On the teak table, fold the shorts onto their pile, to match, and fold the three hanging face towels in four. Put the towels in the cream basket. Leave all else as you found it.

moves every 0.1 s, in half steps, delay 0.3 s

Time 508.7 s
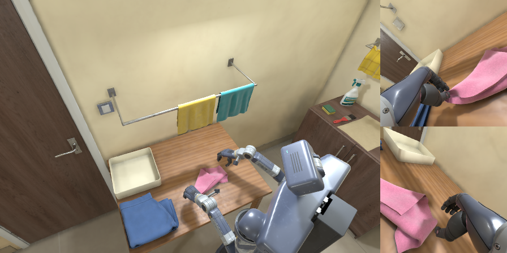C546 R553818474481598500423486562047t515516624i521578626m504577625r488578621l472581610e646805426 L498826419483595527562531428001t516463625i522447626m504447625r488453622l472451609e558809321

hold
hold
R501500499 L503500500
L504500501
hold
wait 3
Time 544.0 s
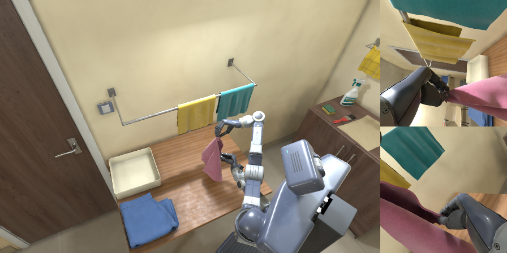C546 R546788467417511554554500584000t517541625i521553626m504550627r487547621l472549609e599766345 L537738465439566455578537449001t516463625i522448626m504447626r488453622l472451609e578745404

R499508513507498510500 L491514489504504498500
R500508511507494510500 L491514486506504500500
R500512508505488510500e533552526 L490516482507504498500
R502514507504484507500e543558530 L490518479508506497500
R503514508503480506500e553562534 L488520478510506498500
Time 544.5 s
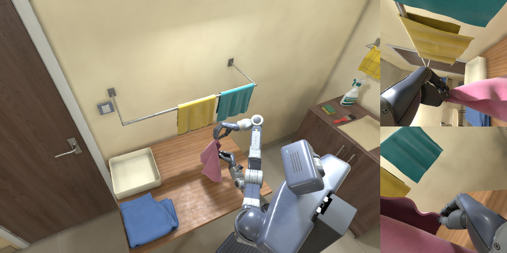C546 R544790472415498553553499585000t517541625i521553626m504550627r487547621l472549609e599776351 L535742463439568460577538448001t516463625i522448626m504447626r488453622l472451609e578752402

R503512508502480504500e561562541 L489520476510506498500
R506508508501480501500e569558546 L491520478508506497500
R506508508500480500500e576556553 L492520479508506497500
R505506510498478496500e588554567 L491520480510506498500
R505506510497478494500e594550578 L491520480510506498500
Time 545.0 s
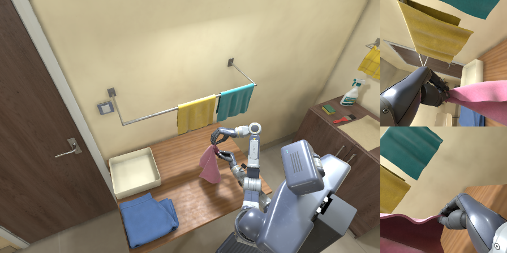C546 R544793474408492539539500592000t517541625i521553626m504550627r487547621l472549609e612792360 L532747458439573469575541448001t516463625i522448626m504447626r488453622l472451609e578765398

R504502507498484496500e578534569 L495514485507506498500
R502498504500488497500e554520554 L497508489504504498500
R501498501500490497500 L495506490504502498500
R503502500500492497500 L495508490504502498500
R500500500500492497500 L498506490504502498500
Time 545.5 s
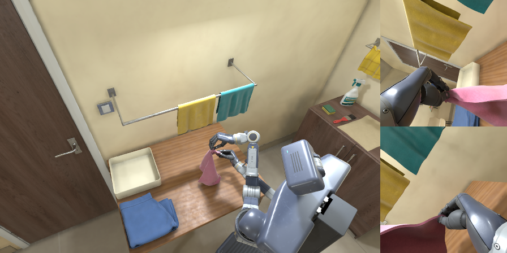C546 R545795477403495522522500598000t517541625i521553627m504550627r487547621l472549609e634805377 L530752454439576479572543447001t516463625i522447626m504446626r488453622l472451609e578775392

R499500501500492497500 L498506490504502498500
R500500500500492497500 L498504490504502498500
R501502499500492497500 L498504490503502500500
R499494499500492497500 L500504492503502500500
R500496497499494499500 L498504493503502500500
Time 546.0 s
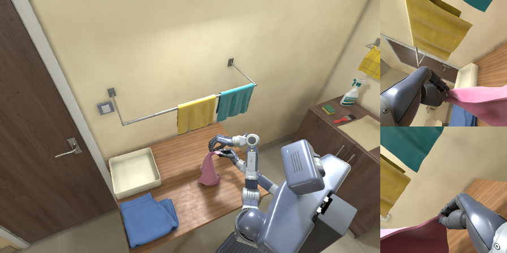C546 R546795478401497514514500599000t517541625i521553627m504550627r487547621l472549609e645807388 L529755453440578483572544447001t516463625i522447626m504446626r488453622l472451609e577778390

R501500499500494497500 L497502492504502498500
R501500501500492497500 L497504492
R500498497500490497500 L497504489504504498500
R501498499500488494500 L497506486504504498500
R501496501500486494500 L497506486504504498500
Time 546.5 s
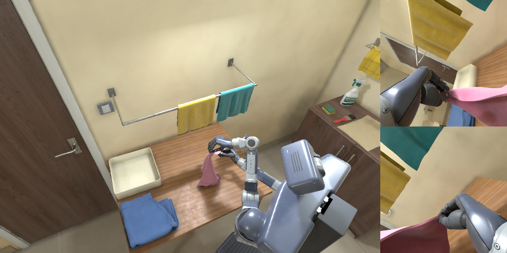C546 R546795478400500508508500600000t517542625i521553627m504550627r487547621l472549609e653807397 L529756451440579486571545447001t516463625i522447626m504446626r488453622l472451609e577781388

R501492501501484493500 L497508483507504498500
R503492503501482490500 L495510482508506497500
R501488501503478489500 L495510479508506497500
R501486501504476487500 L497510477508506497500
R501486501504478484500 L497510477510506498500
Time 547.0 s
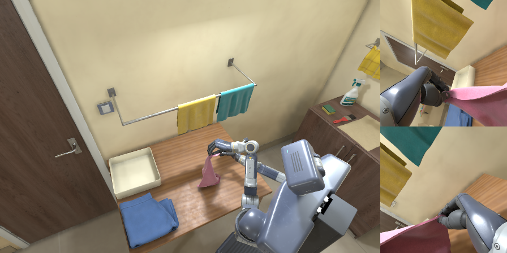C546 R546795478400506495495500600000t517542625i521554627m504550627r487547621l472549609e664802414 L528758449441580493570547446001t516463625i522447626m504446626r488453622l472451609e576785385

R500484500504478484500e531406609 L495508479510506498500
R500484500504480484500e520406596 L495506479507504498500
R500486500504484487500e509418572 L498504482506504497500
R500488500503488491500e503440547 L500502486
R500492497501492493500e499460530 L498500490503502500500
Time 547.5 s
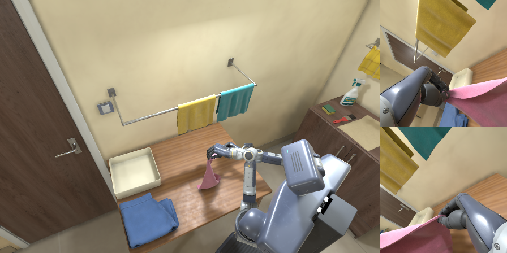C546 R547792479405519474473499596000t517542625i521554627m504550627r487547621l472549609e676783443 L527761444442582503568550446001t516463625i522447626m504446626r488453622l472451609e575791378

R500496497501496496500 L498500493
R500498497 L498500496501500499500
hold
L500498497
hold
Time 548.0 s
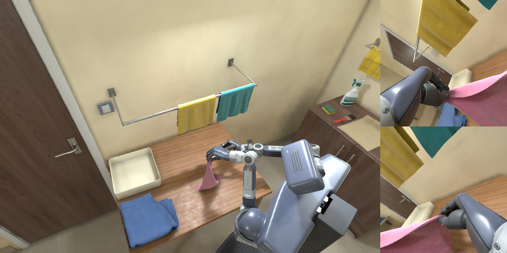C546 R547790479409526467466500594000t517542625i521554627m504550627r487547621l472549609e677768455 L526762442443582506567550446001t516462625i522447626m504446626r488453622l472451609e574793376

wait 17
R498496487499496501500
R497494480499490501500
R496492472497486503500
R495492465499482504500
R496490460499480504500e500510494
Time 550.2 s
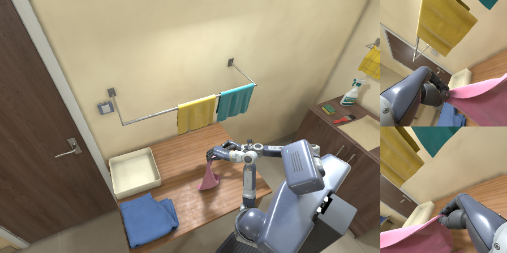C546 R547790477410525465464500593000t517542625i521554627m504550627r487547621l472549609e677768455 L526762442444583506568550446001t516463625i522447626m504446626r488453622l472451609e574793376

R497490459497480506500e500512492
R499490458496480504500e500516489
R500488459497480506500
R500490465499482504500t503539478
R502492472499486501500
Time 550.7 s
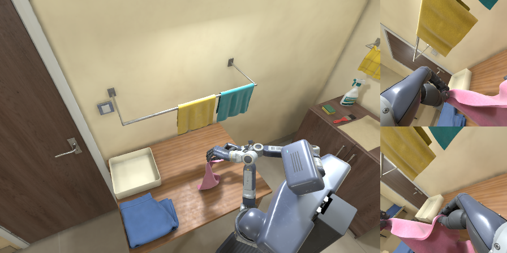C546 R546788468416521450449500586000t517542625i521554627m504550627r487547621l472549609e677769454 L526762442444583506568550446001t516463625i522447626m504446626r488453622l472451609e574793376

R502494483499492501500
Re498510493
hold
hold
hold
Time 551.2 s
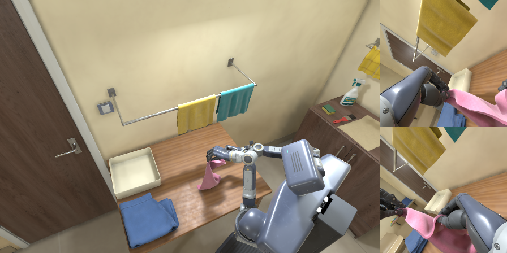C546 R546786460422518440439500579000t517542625i521554627m504550627r487547621l472549609e677772452 L526762442444583506568550446001t516463625i522447626m504446626r488453622l472451609e574793376

R498500496
Re497518489
Re494532478
Re492540471
Re489544465
R500498497e485548461
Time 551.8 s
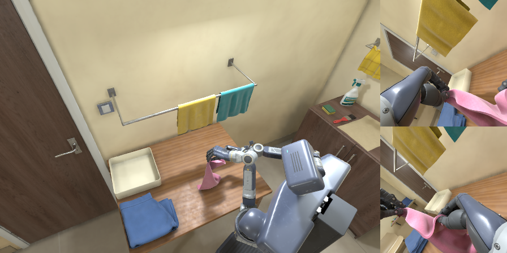C546 R546786461422518440439500579000t517542625i521554627m504550627r487547621l472549609e677774451 L526762442444583506568550446001t516463625i522447626m504446626r488453622l472451609e574793376

Re479552455
Re472556451
Re463556446
Re456556442
Re447554442
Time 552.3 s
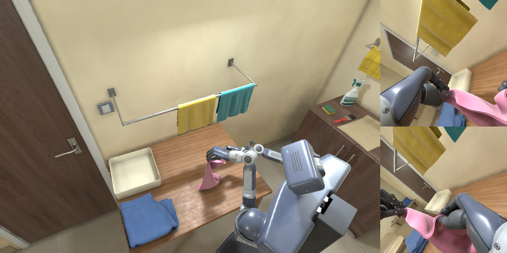C546 R546786460422518440439500579000t517542625i521554627m504550627r487547621l472549609e674786440 L526762442444583506568550446001t516463625i522447626m504446626r488453622l472451609e574793376

Re442550442
Re436542445
Re433536448
Re435528455
Re441520463
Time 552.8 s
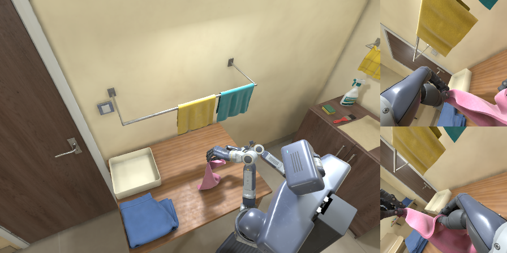C546 R546786461422518440439500579000t517542625i521554627m504550627r487547621l472549609e661801425 L526762442444583506568550446001t516463625i522447626m504446626r488453622l472451609e574793376

Re463510478
hold
hold
hold
hold
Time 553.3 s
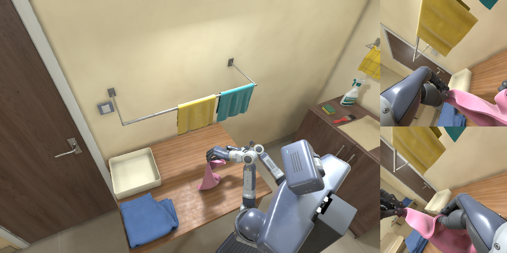C546 R546786461422518440439500579000t517542625i521554627m504550627r487547621l472549609e646808413 L526762442444583506568550446001t516463625i522447626m504446626r488453622l472451609e575793376

hold
hold
L498496490506504500500
L495492485510506498500
L491488475517512494500
L489486468521516492500
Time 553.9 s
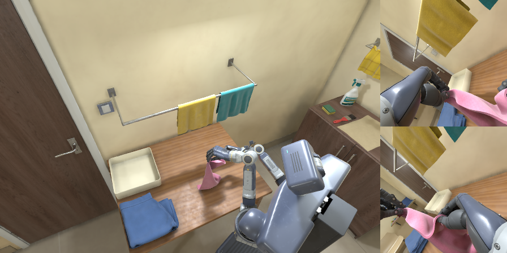C546 R546786461422518440439500579000t517542625i521554627m504550627r487547621l472549609e645808413 L526762442444583507568550446001t516463625i522447626m504446626r488453622l472451609e575793376

L486484465524518492500
L488484466524516492500
L489488473520512494500
L494492480514508497500
L497494489507504498500
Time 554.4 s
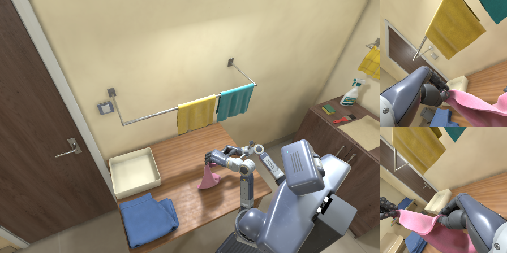C546 R546786460422518440439500579000t517542625i521554627m504550627r487547621l472549609e645808413 L524759436451582529564556447001t516462625i522447626m504446626r488453622l472451609e572798370

hold
hold
hold
hold
hold
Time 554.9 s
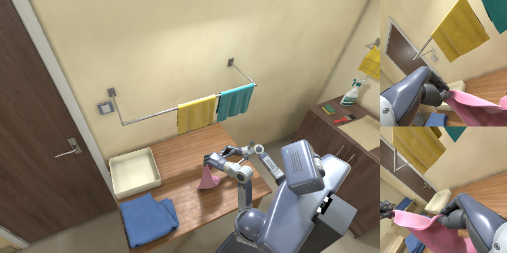C546 R546786461422518440439500579000t517542625i521554627m504550627r487547621l472549609e645808413 L523757433455581538562559449001t516462624i522447626m504446626r488453622l472451609e570800366

R500500497
R501502496
R501504496 L500500497
R503504494e503500497
R501506493e504500496
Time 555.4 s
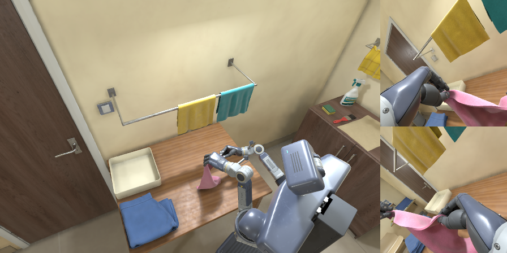C546 R546786461422518440439500579000t517542625i521554627m504550627r487547621l472549609e645808413 L523757433455581538562559449001t516462624i522447626m504446626r488453622l472451609e570800366

R504506493e503500491
R503508491e501500490
R503508491e501500490
R503510491e503500489
R503510489e501502487
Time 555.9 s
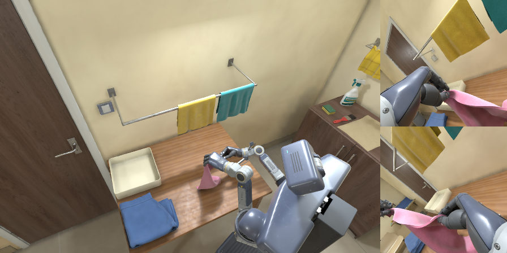C546 R547788460422518440439500579000t517542625i521554627m504550627r487547621l472549609e645808411 L523757433455581538562559449001t516462624i522447626m504446626r488453622l472451609e570800366

R503510489e501502487
R501510487e504500487
R501508487e507498490
R500508486e510498490
R500508483e508500488
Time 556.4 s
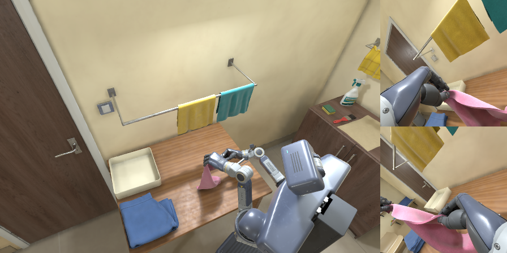C546 R547791458422518440439500579000t517542625i521554627m504550627r487547621l472549609e645809407 L523757433455581538562559449001t516462624i522447626m504446626r488453622l472451609e570800366

R497506483500502500500e500502483
R495502485e488504481
R494498486e480502481
R493496487e477502484
R491494489e476502488
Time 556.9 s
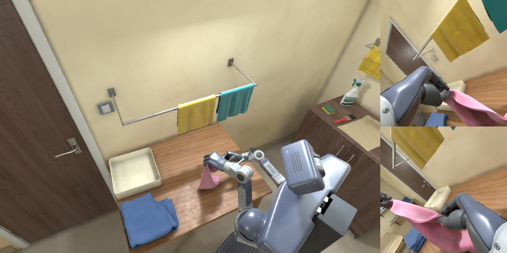C546 R547793454422517440440500580000t517542625i521554627m504550627r487547621l472549609e647809404 L523757433455581538562559449001t516462624i522447626m504446626r488453622l472451609e570800366

R490492490e474504489
R490488490e474502492
R490484493
R490482496
R489482497500498500500
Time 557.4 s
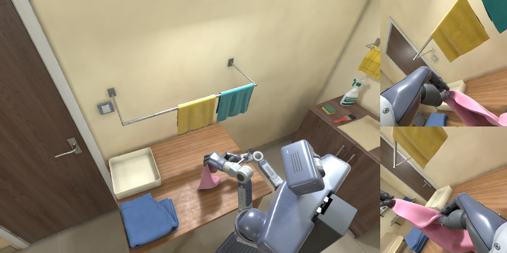C546 R544792452422517440439500580000t517542625i521554627m504550627r487547621l472549609e641809400 L523757433455581538562559449001t516462624i522447626m504446626r488453622l472451609e570800366

R490480499
R490480502
R492478503e482502513
R493478504e486500517
R496474507e488500522
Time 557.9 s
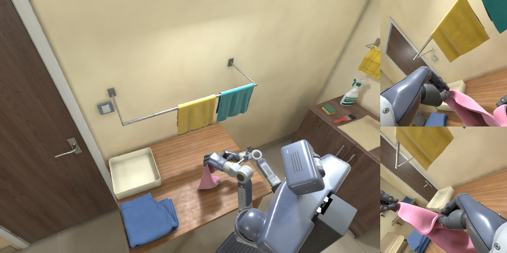C546 R541787452422517440439500579000t517542625i521554627m504550627r487547621l472549609e636810400 L523757433455581538562559449001t516462624i522447626m504446626r488453622l472451609e570800366

R495474509e491500524
R496480507e494500524
R497484506500498500500e498500523
R500486506e501498523
R503490508e505498521
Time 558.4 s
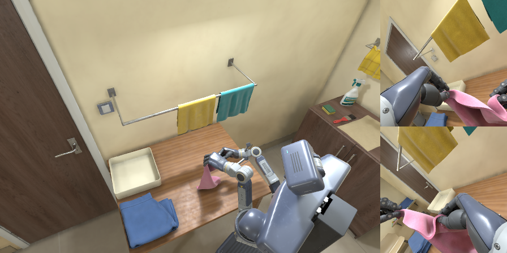C546 R539781454422518440439500579000t517542625i521554627m504550627r487547621l472549609e632810404 L523757433455581538562559449001t516462624i522447626m504446626r488453622l472451609e570800366

R503492508e508498518
R503494508e510498518
R504496507e512498517
R507498507e513500515
R509502505e515498514
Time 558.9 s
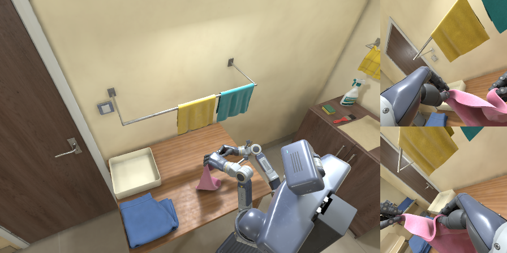C546 R540779456423518439438500579000t517542625i521554627m504550627r487547621l472549609e633810409 L523757433455581538562559449001t516462624i522447626m504446626r488453622l472451609e570800366

R509504505e516498509
R509506505e514498508
R509508503e516498507
R509510503e516498504
R509510503e514498502
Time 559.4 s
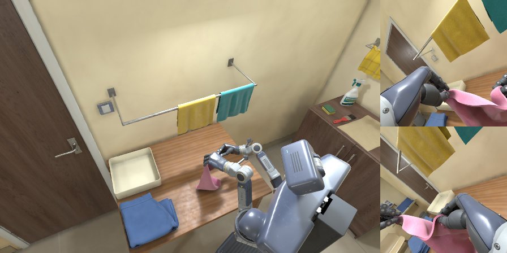C546 R541779459422518439438500579000t517542625i521554627m504550627r487547621l472549609e637809413 L523757433455581538562559449001t516462624i522447626m504446626r488453622l472451609e570800366

R510510501e513498501
R510510501e511500500
R508510500e510500498
R507510498e510498498
R507508498e510498498
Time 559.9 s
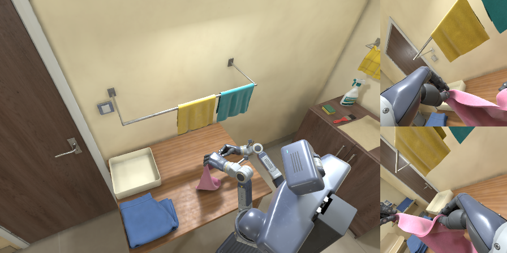C546 R544782460422518439438500579000t517542625i521554627m504550627r487547621l472549609e641809413 L523757433455581538562559449001t516462624i522447626m504446626r488453622l472451609e570800366

R507506498e507500498
R504506498e506500500
R504506498e504500498
Re504500498
R503502497
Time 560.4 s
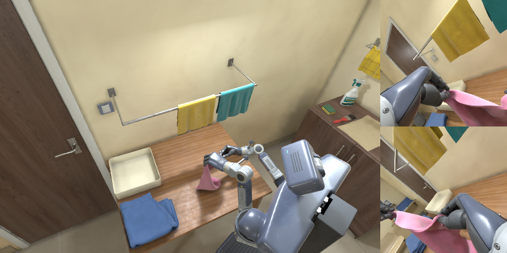C546 R546785460422517439438500579000t517542625i521554627m504550627r487547621l472549609e643809412 L523757433455581538562559449001t516462624i522447626m504446626r488453622l472451609e570800366

hold
hold
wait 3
R501494499503500500500 L501498496
R500490500507500498500 L501496496
R499484504511500497500 L500492494
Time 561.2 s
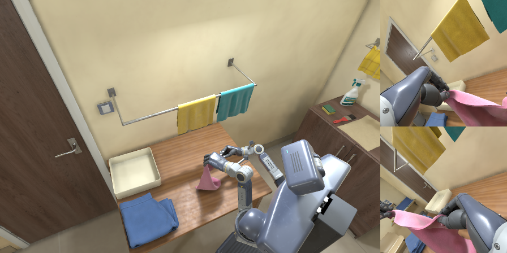C546 R546786461423517439438500579000t517542625i521554627m504550627r487547621l472549609e643809412 L523757433455581538562559449001t516462624i522447626m504446626r488453622l472451609e570800366

R499478507517500497500 L500490494
R499472510523498497500 L501488493
R500466511527498495500e529482560 L501486490
R500460511528498494500 L501486490
R499460510529498492500 L500486492
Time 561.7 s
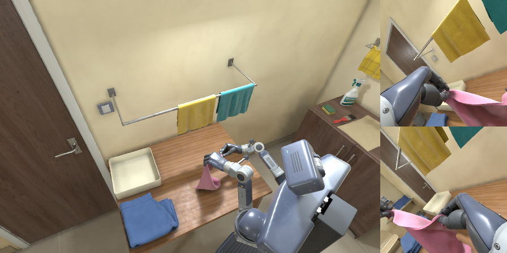C546 R546783462423525441438494578000t517542625i521554627m504550627r487547621l472549609e645808416 L523756433455581538562559449001t516462624i522447626m504446626r488453622l472451609e570800367

R497460511530500495500 L500484492
R497460509530500495500 L500484492
R499460507528498494500 L501484490
R499460507528498494500 L501482490
R497460506527498495500 L500482492
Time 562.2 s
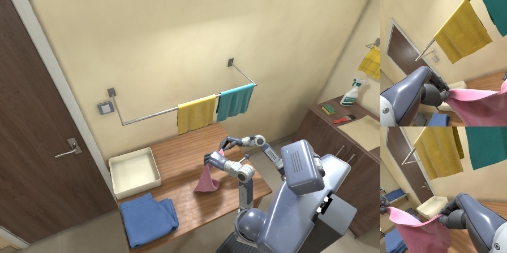C546 R546773467426545450436477573000t517543625i521554627m504550627r487547621l472549609e652802433 L523752431455581538562559449001t516462624i522447626m504446626r488453622l472451609e571798370

R497460503527498495500 L500482492
R497462503527498495500e507464545 L500484492e512486514
R497460500527498495500 L501484490
R499460499527498495500 L501482490
R499460499525500496500 L500482492
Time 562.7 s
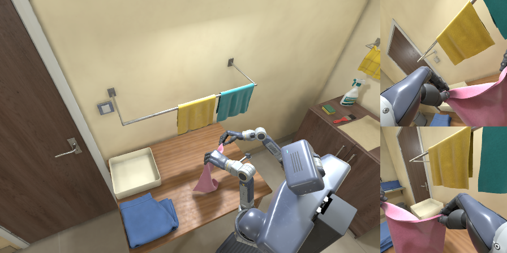C546 R545763469430561462433463564000t517543625i521555627m504550627r487547621l472549609e653794446 L523748430455581538562559449001t516462624i522447626m504446626r488453622l472451609e572795374

R496462499524500495500 L500480492
R496460499524498495500 L500482492
R497460497524498495500 L500482492
R500460497524498495500 L500480492
R498460496524498495500e499454533 L500480492
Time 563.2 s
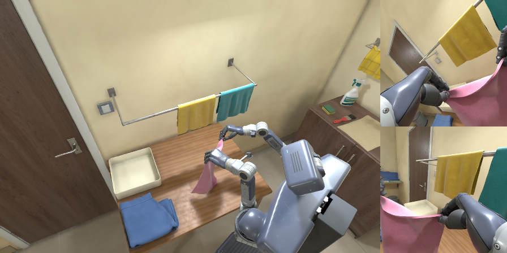C546 R545753471434572477430453553000t517543625i521555627m504550627r487547621l472549609e654784457 L523743428455581538562559449001t516462624i522447626m504446626r488453622l472451609e575791378

R497460497524498495500 L500480492
R497462497524498495500 L500480492
R498462496524498495500 L498480493
R497462494523498497500 L500480494
R497462494520500497500 L501480493
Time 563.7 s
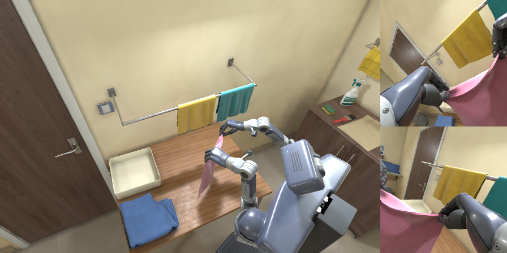C546 R544743471438578493426446540000t518543625i521555627m504550627r487547621l472549609e653772466 L523738427455581538563559449001t516462624i522447626m504446626r488453622l472451609e576787383

R498466496517500497500 L501484493
R500472494514498497500 L500486494
R500482494510498498500 L500490494
R500490497507500498500 L500494494
R500494497 L500496497
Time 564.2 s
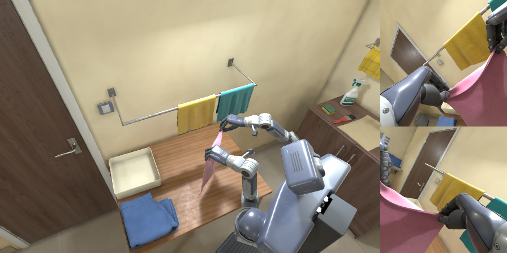C546 R544734472441581507424442529000t518544625i521555627m504550627r487547621l472549609e651762472 L523733426455581538562559449001t516462624i522447626m504446626r488453622l472451609e576782387

L500498497
hold
hold
hold
hold
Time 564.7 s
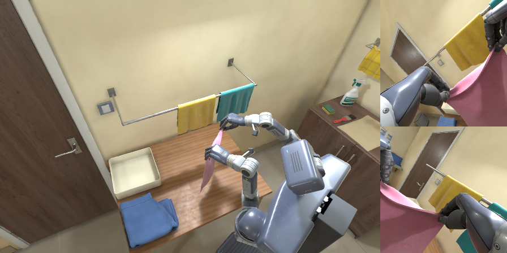C546 R544732472442581510423442526000t517544625i521555627m504550627r487547621l472549609e650758474 L523732426455581538562559449001t516462624i522447626m504446626r488453622l472451609e577781388

R498498496
hold
hold
hold
hold
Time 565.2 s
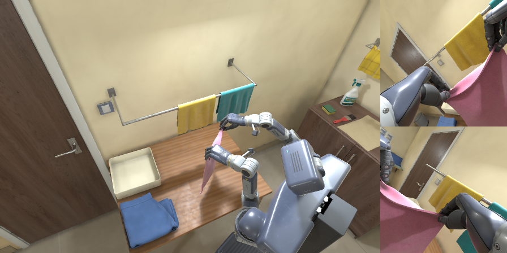C546 R544732472442581510423442526000t517544625i521555627m504550627r487547621l472549609e650759474 L523732426455581538562559449001t516462624i522447626m504446626r488453622l472451609e577781388

hold
R501500496
R503504494 L503504494
R505510494 L504512493
R510520493497502500500e515516490 L508522491501498499500
R514530491 L510532490
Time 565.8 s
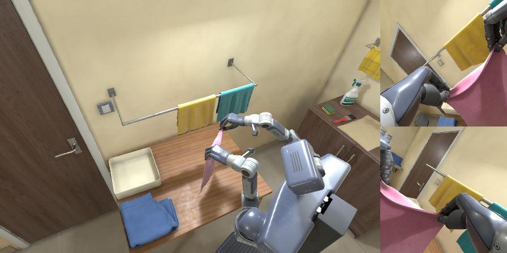C546 R544732471442581510423442526000t517544625i521555627m504550627r487547621l472549609e650759474 L523732426455581538562559449001t516462624i522447626m504446626r488453622l472451609e577781388

R511538491499502501500 L510540490501498499500
R505542494499502501500 L505546491501498499500
R494540500 L500546494501498499500
R482536505 L493542499
R466534512 L480538506
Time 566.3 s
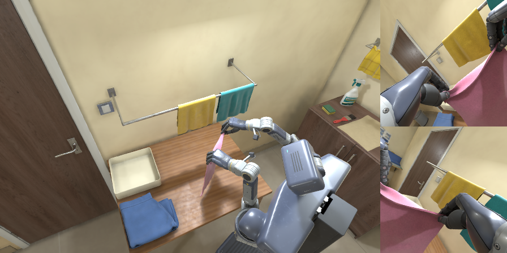C546 R547740470442581509424442529000t517544625i521555627m504550627r487547621l472549609e654765470 L525741424455581538564559450001t516462624i522447626m504446626r488453622l472451609e576788381

R455530518e475508504 L466534512
R448530520e472504506 L452530518
R448530520 L447528521
R454532520 L451530520
R458532515 L457532517
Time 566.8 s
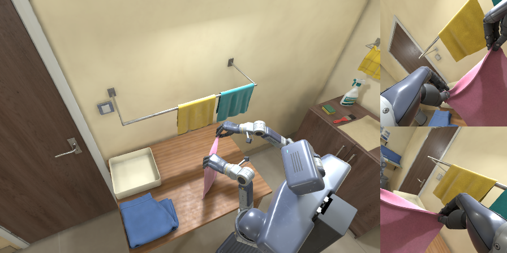C546 R539750474442581509424442529000t517544625i521555627m504550627r487547621l472549609e651772467 L520752427455581538564558451001t516462624i522447626m504446626r488453622l472451609e571798371

R458532515 L458534515
R457534517 L458534515
R455536518 L457534517
R455536518 L455536518
R455536518e470500502 L452538518
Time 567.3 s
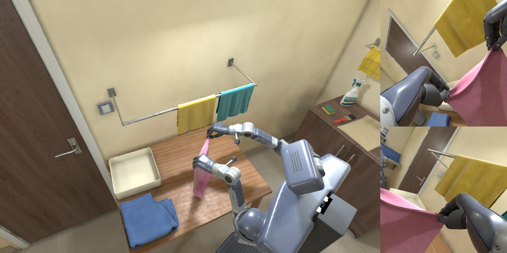C546 R526759480442581509424442529000t517544625i521555627m504550627r487547621l472549609e643774468 L507761433455581538565558451001t516462624i522447626m504446626r488453622l472451609e566801366

R454536517e470498502 L454538517
R455536518e469500501 L455536518
R457538517 L455536518
R459538517 L457538517
R461538515 L458538515
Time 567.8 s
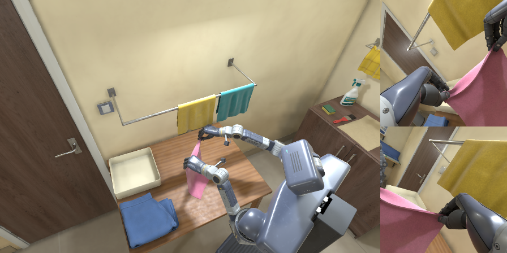C546 R513770486442581509424442529000t518544625i521555627m504550627r487547621l472549609e635775468 L494771438456581538565558451001t516462624i522447626m504446626r488453622l472451609e562803362

R464540515 L461538515
R465540514 L462540514
R471542511 L465542514
R475542509 L469542512
R479542508 L475542509
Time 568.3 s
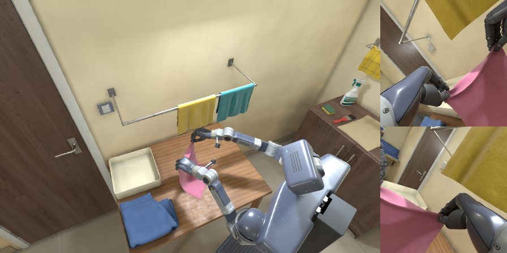C546 R502781491442581509424442529000t518544625i521555627m504550627r487547621l472549609e627776467 L483782444455581538565558451001t516462624i522447626m504446626r488453622l472451609e559804361

R483542506e484498499 L482542508
R490544502e491502497 L485544505
R496546499e494506495 L489546503
R505550494e503512491 L497548500
R514552491 L503550497
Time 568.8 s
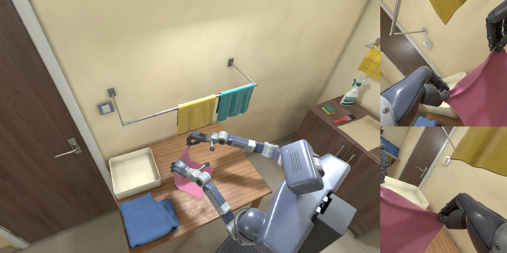C546 R496793494442581509424442529000t518544625i521555627m504550627r487547621l472549609e622777466 L475794447455581538565558451001t516462624i522447626m504446626r488453622l472451609e557805360

R521548490 L511550494
R527538487 L517546491
R536532482 L527540487
R542530476 L535534481
R546526475 L543528478
